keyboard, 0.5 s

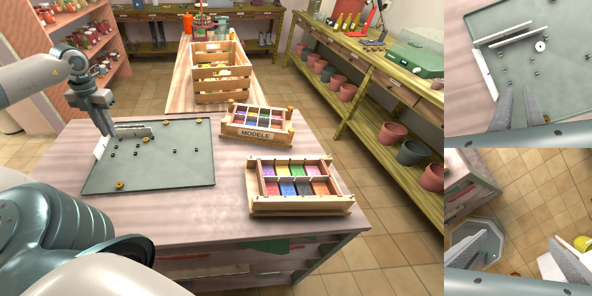R 527 393 18, 0 100 0, 83 0 -56, 128. L -412 464 546, 1 100 0, 100 -1 -10, 20. Base. Head 34 45. Camera 1425, 0 70 71, 100 0 0

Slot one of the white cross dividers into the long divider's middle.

L> a59 f39 w15 q8
